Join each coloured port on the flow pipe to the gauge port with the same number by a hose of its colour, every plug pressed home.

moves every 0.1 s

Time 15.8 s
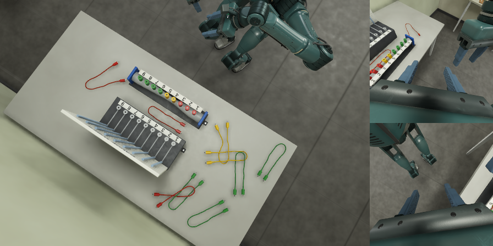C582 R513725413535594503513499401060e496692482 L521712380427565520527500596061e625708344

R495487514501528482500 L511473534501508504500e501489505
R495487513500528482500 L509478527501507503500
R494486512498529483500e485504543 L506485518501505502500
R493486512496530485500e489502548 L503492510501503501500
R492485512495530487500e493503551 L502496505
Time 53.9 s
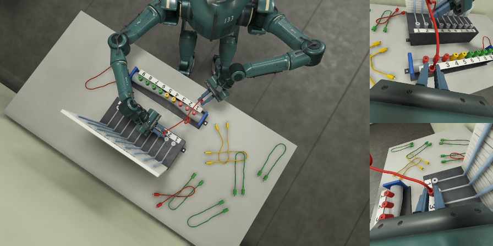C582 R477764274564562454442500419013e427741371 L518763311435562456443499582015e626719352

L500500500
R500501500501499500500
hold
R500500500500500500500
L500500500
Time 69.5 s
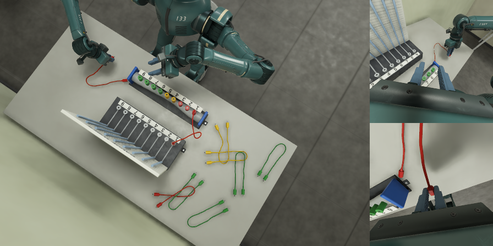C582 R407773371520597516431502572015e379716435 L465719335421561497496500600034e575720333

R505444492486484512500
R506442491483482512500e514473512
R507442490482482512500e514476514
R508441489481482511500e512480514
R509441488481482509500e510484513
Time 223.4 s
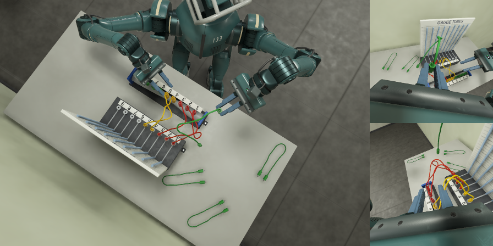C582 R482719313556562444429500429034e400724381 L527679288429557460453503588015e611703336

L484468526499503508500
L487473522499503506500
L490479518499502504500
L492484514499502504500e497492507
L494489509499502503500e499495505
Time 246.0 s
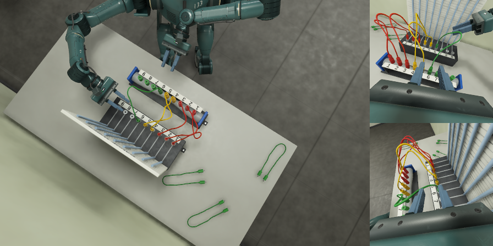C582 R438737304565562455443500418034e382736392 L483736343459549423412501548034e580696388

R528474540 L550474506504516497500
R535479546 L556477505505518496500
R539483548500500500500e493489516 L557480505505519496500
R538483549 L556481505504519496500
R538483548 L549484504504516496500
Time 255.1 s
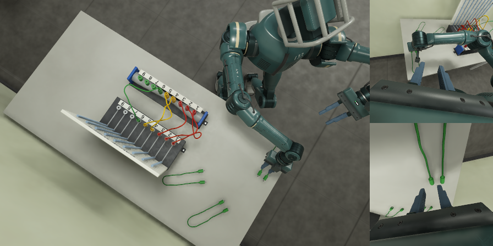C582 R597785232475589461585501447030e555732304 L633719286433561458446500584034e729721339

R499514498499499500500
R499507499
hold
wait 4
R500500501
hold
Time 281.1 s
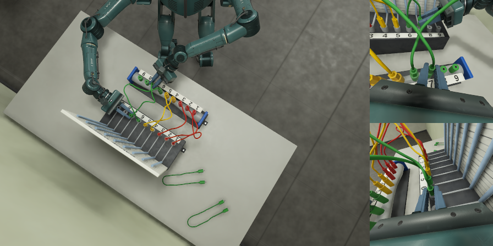C582 R436770296572546448442499418015e390756398 L460769333436561453442501581015e563717382

R500521500503499503500 L499521500502500497500
R500524500 L499525499
R500525500 L499524499503500497500
R500523500 L499526499
hold
hold
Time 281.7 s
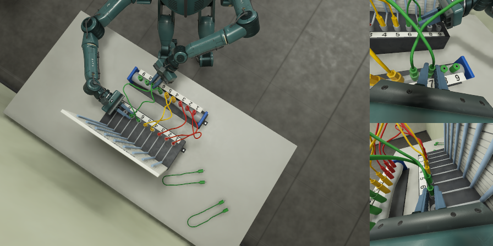C582 R436771296572545448442498418015e390757398 L460771333435560453442501581015e563718381

R500526499505499504500 L499528500
R501527499 L499530500
hold
L499529500
R500520499504499503500 L499522500
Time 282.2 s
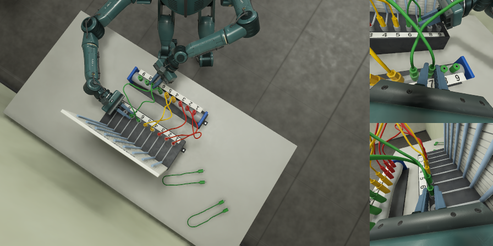C582 R436771296572546447442497419015e390757398 L460771333435560453442501581015e563718381

R500513499504499502500 L499514500503501497500
R500505499503499501500 L499506500
R500499500502499500500 L500499500501500499500
R500497500 L500498500
L500497500
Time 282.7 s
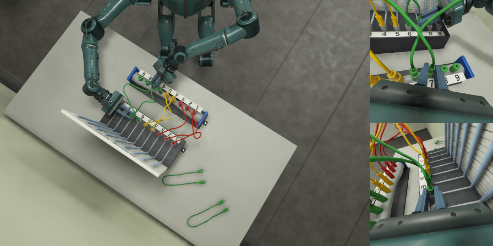C582 R436771296573547450443500418015e390756398 L460771333436561454442500582015e564718381

hold
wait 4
L500495501
hold
hold
R500498500499500500512 L500496501499500501512
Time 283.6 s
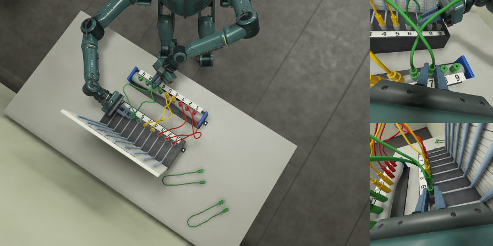C582 R436771296572548450443500418015e390756398 L460770333437562454442500581015e564717381

R500499500 L500498501
R500501500 L501499501
hold
R499502501 L502502501
R497497503 L503498502
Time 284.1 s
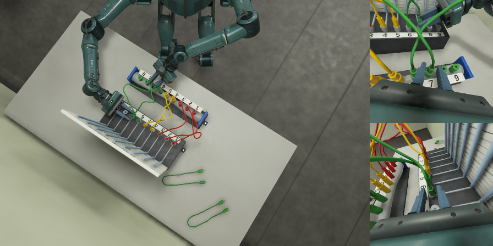C582 R436771296572547450443499418027e390756398 L460769333436561454442501581027e564717381

R494493504 L504494503e504494504
R491489506500500500507 L506490505e507491506
R488480508 L510482507e512490507
R487472510 L512474508500500500507e515488509
R485462511 L514466509e517486511
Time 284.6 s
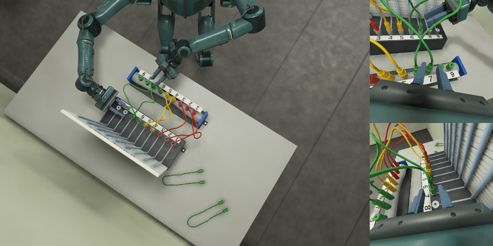C582 R431761300572547450443499418034e387752401 L464761336436561454442501581029e569712385

R485457512 L514460511e519486513
R490454516 L518456511e521487514
R498456520501500501500 L522455513e524489515
R508462526 L529458514501501500500e530492517
R518469533501501502500 L537464516
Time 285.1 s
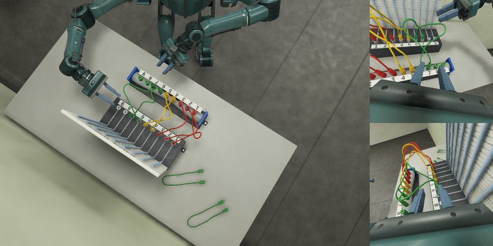C582 R428738310572548450443499418034e383742406 L476738343436561454442500582034e582706393

R528477539502501502500e486488521 L543472518500501500500
R535481544503500503500e488488521 L549477519500501500500
R539484547503500503500e490490519 L553480519
R540485547503500503500 L554482519500501500500
R540486546503500503500 L552484519
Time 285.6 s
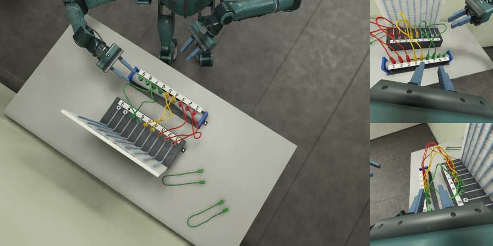C582 R447728333568554451441500419034e377737416 L503725354435561455444500583034e606710406

R540485547503500503500 L551485518501501499500
R539486546502500503500 L542487516501501499500
R537486544502500503500 L534489512
R532488537503500502500 L523493508
R526491530502500501500e507483499 L515496505
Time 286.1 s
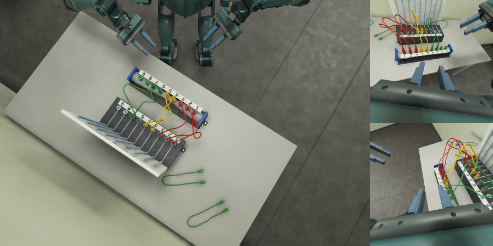C582 R467720357564560452440499420034e379728417 L524718362434561456445500583034e619718417

R517494520502500501500 L506499502500501500500
R510496513
R505499506
hold
hold
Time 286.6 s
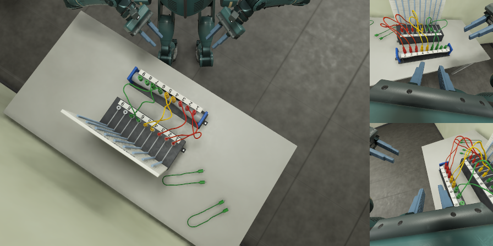C582 R473719363563561453440500420034e381725417 L525718362434561457445500584034e620719418

hold
hold
hold
L500502500
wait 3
B501501498
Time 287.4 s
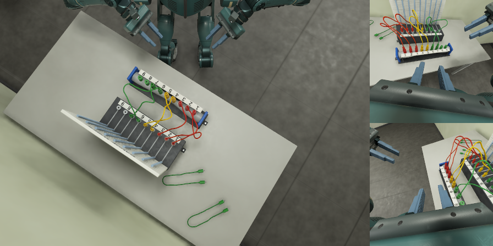C582 R473719363563561453440500420034e381725417 L525718362434561457445500584034e620719418

B504505495
L500501499 B509509489
R501500499 B514514484
B518518478
B522522473
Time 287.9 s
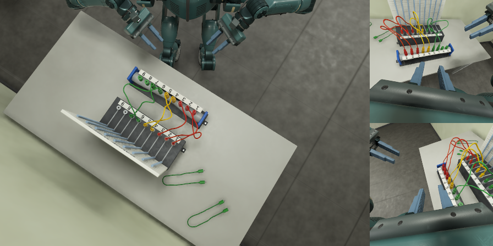C582 R473718359561561450437500423034e384725417 L526718355432561460449500586034e623719406

B525525469
B528528466
B531531462
B533533459
B536534457
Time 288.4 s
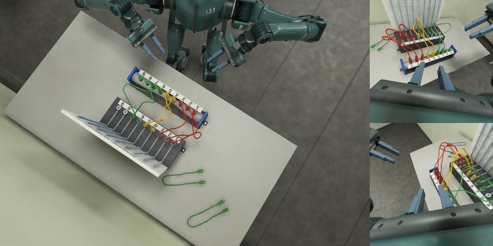C582 R474718347554561442427500432034e393725417 L526718336427561470462500592034e629719373

B536535456
B537536456
B536535456
B536535456
B535534457
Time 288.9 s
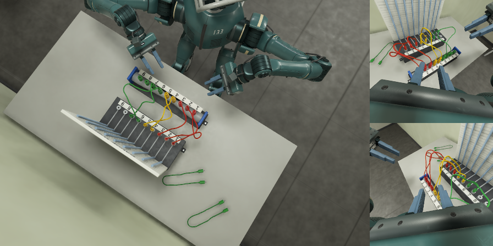C582 R472718332543561434416500445034e405725414 L521718312423561482478500597034e630719332

B533532460
B531531462
B528528466
B525525470
B521521474
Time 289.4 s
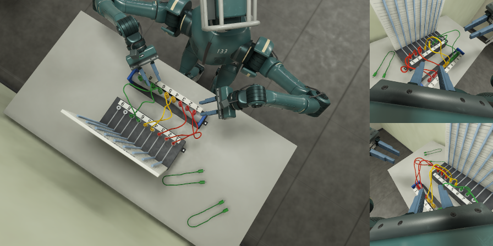C582 R469718320534561429410500457034e414725411 L515719294421561493491500600034e625719298

B517516479
B513513484
B508509490
B503504495
hold
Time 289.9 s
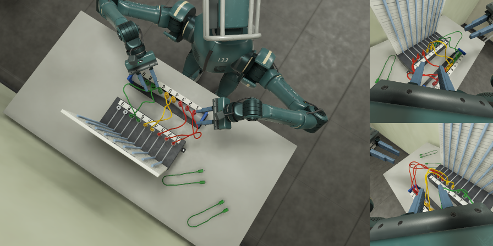C582 R468718315530561427407500462034e417725409 L512719287421561497497500600034e622719285

hold
hold
hold
hold
L503501495500499499500
L507502488
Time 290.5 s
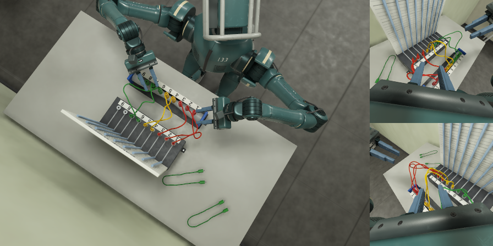C582 R468718316530561427407500462034e417725409 L513719286421562497496500600034e622719285

L513504478500498498500
L519506470501496497500
L525508459501494495500
L529510451500494494500
L531510448500494494500e508508502
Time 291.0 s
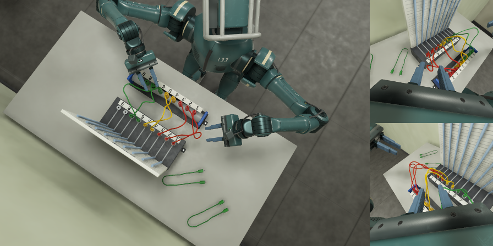C582 R468718316530561427407500462034e417725409 L524722268426567492489500599034e627725285

L533511446501493494500e506505502
L534510446501493494500
L533511446501493493500
L533511446501493493500
L532511447501493494500
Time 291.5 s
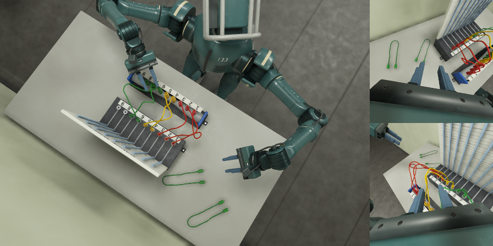C582 R468718316530561427407500462034e417725409 L542728238436575485476500597034e627727285

L530512449501493494500
L528516451501493494500
L522523456502493494500e487498494
L515531462502493494500
L507541467501493494500
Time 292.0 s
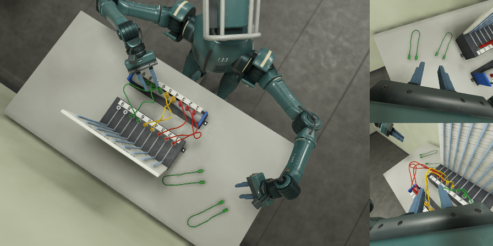C582 R468718316530561427407500462034e417725409 L555739213447582480464499593034e620727281

L501550471501493494500
L499555474502493495500
L497556477502494496500
L496557480501495496500
L496555484501497497500
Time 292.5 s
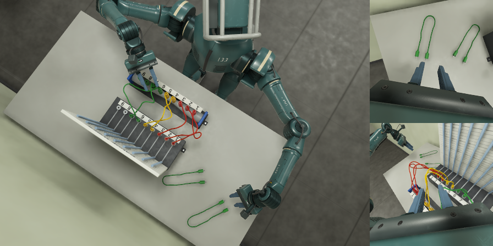C582 R468718316530561427407500462034e417725409 L554768199457588478454500589034e614735275

L496547489e493513495
L496538494500499499500
L498525497
L498516499
L499508500
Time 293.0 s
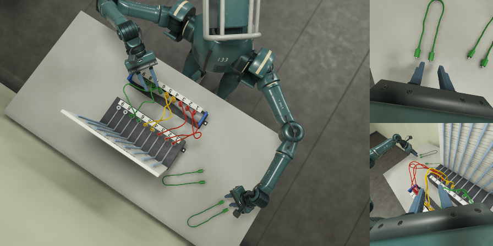C582 R468718316530561427407500462034e417725409 L553787195459589478452500588034e611741273

L500502500
hold
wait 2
L497503498
L494508495
L490513493
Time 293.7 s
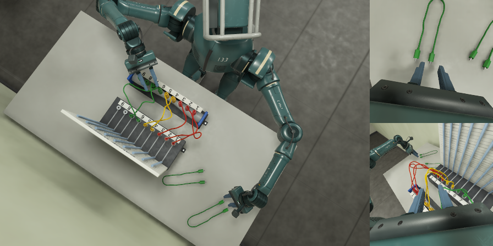C582 R468718316530561427407500462034e417725409 L551789194459589478452500588034e610742273

L487516492500501501500
L488516492
L491515494
L494511497
L497507498
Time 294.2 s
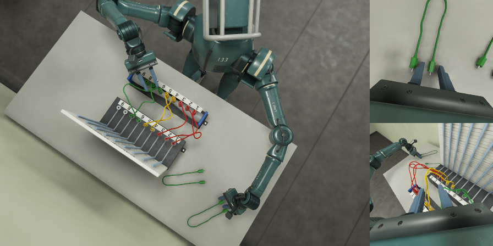C582 R468718316530561427407500462034e417725409 L546797191458588478453500588034e602746270

hold
L499503499
L499503499500500500466
hold
hold
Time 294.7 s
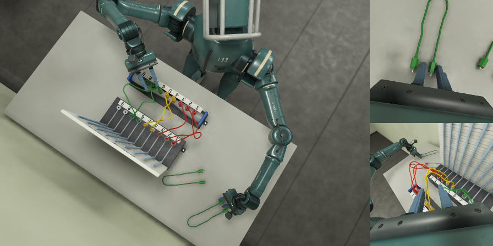C582 R468718316530561427407500462034e417725409 L546797191459588477453500588021e602746270

hold
hold
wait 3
L499499500
L499495501
L498488502499500502500
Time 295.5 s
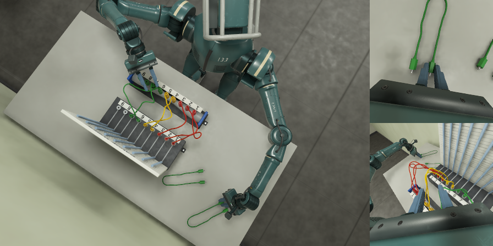C582 R468719316530561427407500462034e417725409 L546796191458588478453500588015e602746270

L497482504498500504500
L495477506496501507500
L493473509495501510500
L491467512493501514500
L490462514492502517500
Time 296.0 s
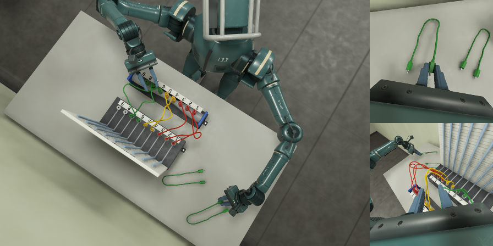C582 R468718316530561427407500462034e417725409 L542783195445578471454500589015e613743274

L491455517491503519500
L492450519490503521500e534501518
L495447520489503523500e533503519
L500446520489504524500
L505446519490504523500
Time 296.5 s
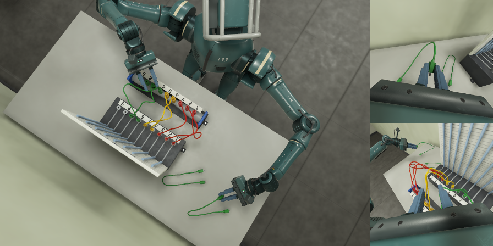C582 R468718316530561427407500462034e417725409 L540755205418544463459500591015e631745283

L509445518492504521500
L514443516493505518500
L519444515494505515500
L520445515495504513500
L519446516496504511500
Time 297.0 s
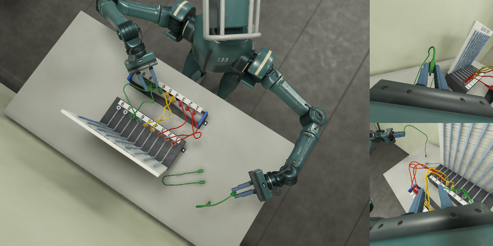C582 R468718316530561427407500462034e417725409 L548725214406511467466499594015e640747290

L513450518496504509500
L506454520497504508500
L498457525498504507500
L491462528499504505500
L483465531499504503500e497489499
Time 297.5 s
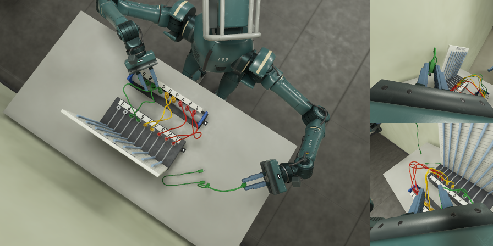C582 R468718316530561427407500462034e417725409 L550700227404496474474500597015e641745291

L477467533499505503500
L470470537499505502500
L464474539500504502500
L460474541500504502500
L460474542500504501500
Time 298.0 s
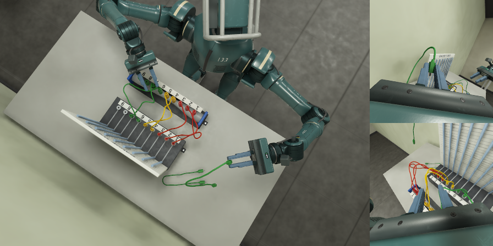C582 R468718316530561427407500462034e417725409 L533684248402492482482500598015e636738288

L460474542500504501500
L460474542500504501500
L461475541500504500500e479470496
L462475540500504500500e477468498
L465477537500504501500e477470500
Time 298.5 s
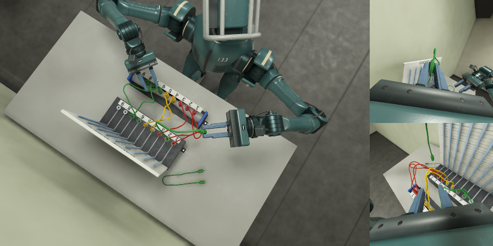C582 R468718316530561427407500462034e417725409 L512670271401492490489500599015e624723285

L468479533500504501500
L474482528500503500500
L478485524500502500500
L482488519500502500500
L486491515
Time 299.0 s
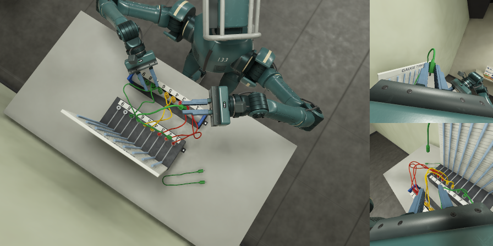C582 R468718316530561427407500462034e417725409 L498661286400492495495500600015e613710286

L490494510500501501500
L494496506
hold
hold
L500500500
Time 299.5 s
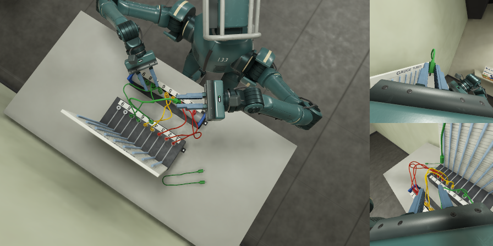C582 R468718316530561427407500462034e417725409 L495659289400491496496500600015e611708287

hold
hold
hold
hold
hold
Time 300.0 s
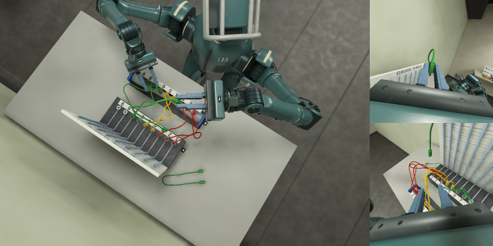C582 R468718316530561427407500462034e417725409 L495659289400491496496500600015e611708287

hold
hold
hold
hold
hold
